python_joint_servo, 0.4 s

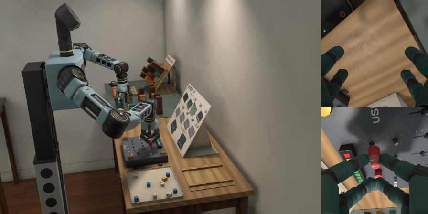R joints 47 44 -71 109 -114 70 68, 420 -78 96, 5 34 -94, -99 17 1, 11, tips 19 -14 130, 19 13 130, -19 7 128, -19 -5 128. L joints 86 91 -106 132 77 -75 -84, 329 333 156, 0 0 -100, 60 80 0, 80, tips 19 48 131, 19 -48 131, -19 -47 131, -19 47 131. Torso joints 830. Base. Camera 181 -1826 902, 16 93 -34, 98 -18 -4
right.servo_j([0.827, 0.761, -1.235, 1.897, -1.994, 1.216, 1.195])
right.gripper.move(0.011)
right.move_thumb(0.019, -0.014, 0.130)
right.move_index(0.019, 0.013, 0.130)
right.move_middle(-0.019, 0.007, 0.128)
right.move_ring(-0.019, -0.005, 0.128)
left.servo_j([1.505, 1.588, -1.846, 2.303, 1.337, -1.314, -1.465])
left.gripper.move(0.080)
left.move_thumb(0.019, 0.048, 0.131)
left.move_index(0.019, -0.048, 0.131)
left.move_middle(-0.019, -0.047, 0.131)
left.move_ring(-0.019, 0.047, 0.131)
torso.move(0.830)
base.move(0.000, 0.000, 0.000)

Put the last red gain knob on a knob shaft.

right.servo_j([0.821, 0.737, -1.232, 1.895, -2.052, 1.213, 1.315])
right.gripper.move(0.000)
right.move_thumb(0.019, -0.005, 0.126)
right.move_index(0.019, -0.001, 0.124)
right.move_middle(-0.019, -0.001, 0.125)
right.move_ring(-0.019, 0.002, 0.124)
left.move_middle(-0.019, -0.048, 0.131)
left.move_ring(-0.019, 0.048, 0.131)
